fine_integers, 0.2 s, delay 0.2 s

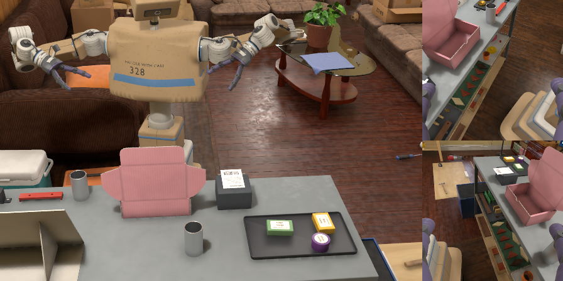R 379 -209 331, 15 89 -43, 99 -13 8, 126, tips 0 -74 146, 0 74 147. L 271 322 332, 50 -62 -60, -75 -66 7, 126, tips 0 75 146, 0 -74 147. Base. Camera 2031 584 1142, -84 -14 -52, -17 99 0
37918,-20923,33055,-16358,-15013,-11046,12610,0,-7437,14613,0,7362,14674,27065,32217,33250,22858,-9792,10967,12610,0,7458,14601,0,-7409,14652,0,0,0

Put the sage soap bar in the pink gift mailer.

37949,-20915,33062,-16355,-15017,-11055,12610,0,-7436,14613,0,7360,14675,29355,33009,32818,23032,-5493,9895,12610,0,7458,14600,0,-7410,14652,-1,-1,1
